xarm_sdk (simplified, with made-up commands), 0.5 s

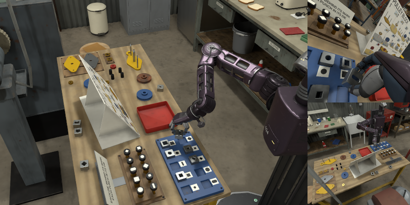R 444 -169 906, 1 -1 -100, 96 -26 1, 30, tips 12 15 104, 20 58 105, 5 59 105, -8 36 47, -18 36 42. Base. Camera 628 715 1843, -6 -76 -65, -100 7 1
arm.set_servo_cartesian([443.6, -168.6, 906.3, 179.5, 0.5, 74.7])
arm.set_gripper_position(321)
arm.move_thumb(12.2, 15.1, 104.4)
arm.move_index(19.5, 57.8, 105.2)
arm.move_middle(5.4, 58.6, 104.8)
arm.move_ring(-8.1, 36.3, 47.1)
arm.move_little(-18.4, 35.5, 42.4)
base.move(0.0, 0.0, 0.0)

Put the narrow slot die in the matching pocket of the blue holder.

arm.set_servo_cartesian([465.3, -79.3, 909.1, 176.6, 3.5, 92.9])
arm.set_gripper_position(168)
arm.move_thumb(14.4, 39.5, 98.2)
arm.move_index(18.2, 45.0, 101.3)
arm.move_middle(5.2, 47.9, 100.7)
arm.move_ring(-8.2, 35.6, 47.0)
arm.move_little(-18.2, 35.6, 42.3)
base.move(0.0, 0.2, 0.0)
